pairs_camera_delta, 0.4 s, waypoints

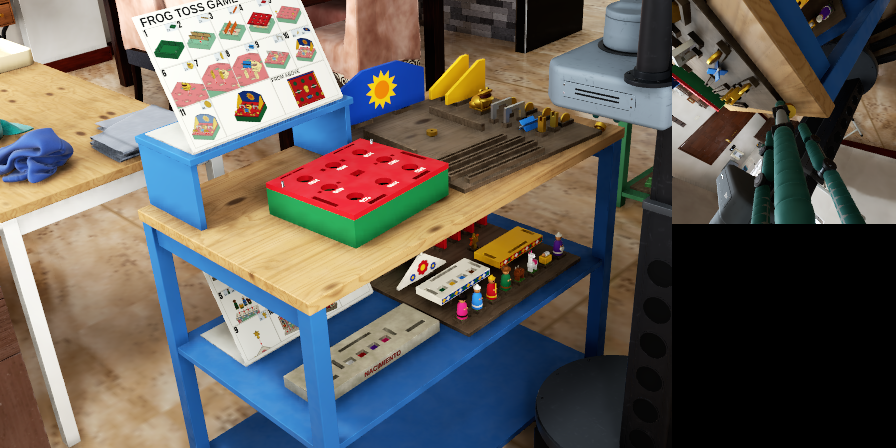R 675 -282 2084, -51 83 -22, 46 48 75, 48. Base. Camera 816, -8 -88 -46

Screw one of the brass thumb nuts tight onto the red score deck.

position x=-15 y=+25 z=-8 rotation rx=+0.2 ry=-0.6 rz=-0.7 | base forward=+0 left=+0 turn_left=+0.0
